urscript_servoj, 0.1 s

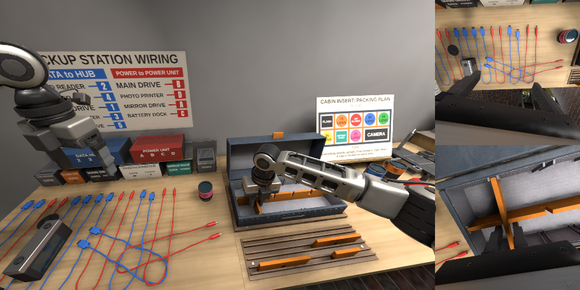R joints 69 24 -83 89 71 -88 48, 456 -77 43, 0 0 -100, 26 -96 0, 22. L joints 143 80 -123 120 106 -102 39, 330 351 273, 0 0 -100, 0 -100 0, 110. Torso joints 465. Base. Head 9 34. Camera 127 13 506, 82 12 -57, 15 -99 0
servoj([1.2018, 0.4212, -1.4492, 1.5479, 1.2360, -1.5322, 0.8456]) # right
rq_move(203) # right
servoj([2.4874, 1.3975, -2.1529, 2.0918, 1.8584, -1.7793, 0.6808]) # left
rq_move(0) # left
set_torso([0.465])
set_base([0.000, 0.000, 0.0000])
set_head([0.1490, 0.6013])

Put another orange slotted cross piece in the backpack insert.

servoj([1.2374, 0.4326, -1.4246, 1.5807, 1.2688, -1.5769, 0.8273]) # right
set_base([0.000, 0.000, -0.0001])
set_head([0.1466, 0.6003])
